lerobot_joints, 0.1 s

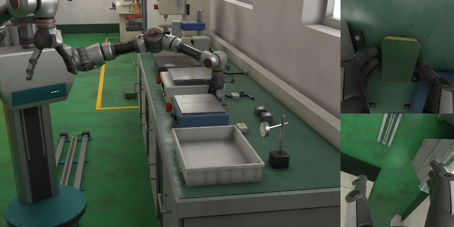R joints 128 1 -139 23 -34 110 105, 659 -123 363, 0 0 -100, 0 100 0, 126, tips 0 -75 145, 23 74 147, 0 74 147, -23 74 147. L joints -56 119 27 56 122 -74 132, 521 770 27, 0 0 -100, 87 -49 0, 80, tips 0 50 145, 23 -48 147, 0 -48 147, -23 -48 146. Torso joints 532. Base. Camera 1936 -577 696, -75 56 -35, 60 80 0
{"right_j1.pos": 127.8, "right_j2.pos": 0.8, "right_j3.pos": -138.8, "right_j4.pos": 22.7, "right_j5.pos": -34.1, "right_j6.pos": 109.8, "right_j7.pos": 104.8, "right_grip.pos": 100, "right_thumb_x.pos": 0.0, "right_thumb_y.pos": -75.3, "right_thumb_z.pos": 145.1, "right_index_x.pos": 23.0, "right_index_y.pos": 73.6, "right_index_z.pos": 146.7, "right_middle_x.pos": 0.0, "right_middle_y.pos": 73.6, "right_middle_z.pos": 146.7, "right_ring_x.pos": -23.0, "right_ring_y.pos": 73.6, "right_ring_z.pos": 146.7, "left_j1.pos": -56.0, "left_j2.pos": 119.1, "left_j3.pos": 27.1, "left_j4.pos": 55.7, "left_j5.pos": 122.3, "left_j6.pos": -74.3, "left_j7.pos": 131.7, "left_grip.pos": 64, "left_thumb_x.pos": 0.0, "left_thumb_y.pos": 49.7, "left_thumb_z.pos": 144.8, "left_index_x.pos": 23.0, "left_index_y.pos": -48.3, "left_index_z.pos": 146.7, "left_middle_x.pos": 0.0, "left_middle_y.pos": -48.2, "left_middle_z.pos": 146.6, "left_ring_x.pos": -23.0, "left_ring_y.pos": -48.2, "left_ring_z.pos": 146.3, "t1.pos": 531.7, "forward.pos": 0.0, "left.pos": 0.0, "turn_left.pos": 0.0}

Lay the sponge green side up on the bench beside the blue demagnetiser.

{"right_j1.pos": 127.9, "right_j2.pos": 1.0, "right_j3.pos": -138.7, "right_j4.pos": 22.9, "right_j5.pos": -34.1, "right_j6.pos": 109.7, "right_j7.pos": 104.9, "right_grip.pos": 100, "right_thumb_x.pos": 0.0, "right_thumb_y.pos": -75.3, "right_thumb_z.pos": 145.1, "right_index_x.pos": 23.0, "right_index_y.pos": 73.6, "right_index_z.pos": 146.8, "right_middle_x.pos": 0.0, "right_middle_y.pos": 73.6, "right_middle_z.pos": 146.8, "right_ring_x.pos": -23.0, "right_ring_y.pos": 73.6, "right_ring_z.pos": 146.8, "left_j1.pos": -54.9, "left_j2.pos": 119.1, "left_j3.pos": 26.8, "left_j4.pos": 55.8, "left_j5.pos": 122.0, "left_j6.pos": -75.1, "left_j7.pos": 131.8, "left_grip.pos": 68, "left_thumb_x.pos": 0.0, "left_thumb_y.pos": 53.6, "left_thumb_z.pos": 144.8, "left_index_x.pos": 23.0, "left_index_y.pos": -52.3, "left_index_z.pos": 146.7, "left_middle_x.pos": 0.0, "left_middle_y.pos": -52.2, "left_middle_z.pos": 146.6, "left_ring_x.pos": -23.0, "left_ring_y.pos": -52.2, "left_ring_z.pos": 146.3, "t1.pos": 531.8, "forward.pos": 0.0, "left.pos": 0.0, "turn_left.pos": 0.0}
